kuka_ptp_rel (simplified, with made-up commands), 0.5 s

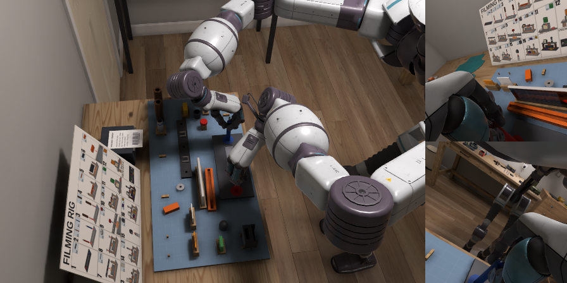R joints 118 31 -96 86 125 -106 -119, 650 -107 112, -9 1 -100, -100 5 9, 0, tips 21 50 152, 34 76 155, 8 65 152. L joints 131 32 -111 123 62 -103 137, 645 97 114, 5 7 -100, -69 -72 -8, 2, tips 21 -47 152, 33 -69 154, 8 -70 153. Torso joints 409. Base. Camera 828 760 1167, -9 -60 -79, -99 13 1

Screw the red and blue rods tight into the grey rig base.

R: PTP_REL {A1 -0.89, A2 8.21, A3 1.32, A4 4.57, A5 4.74, A6 18.02, A7 23.23}
R: GRIP(0.0)
R: SET_thumb({thumb_x 0.3, thumb_y 2.5, thumb_z -1.2})
R: SET_index({index_x 0.1, index_y -1.6, index_z -1.2})
L: PTP_REL {A1 3.54, A2 9.85, A3 -4.77, A4 7.55, A5 -14.86, A6 21.26, A7 -26.55}
L: GRIP(0.0)
L: SET_thumb({thumb_x -0.8, thumb_y 0.4, thumb_z 0.4})
